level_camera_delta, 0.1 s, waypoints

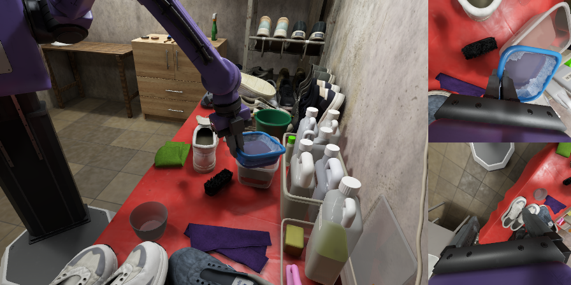R -424 63 308, 0 100 0, 85 0 52, 94. L 70 371 542, 24 97 2, 90 -23 37, 10. Camera 510, 1 54 84, 100 -2 0

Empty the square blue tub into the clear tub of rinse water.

R500500500 L500495500493500503490
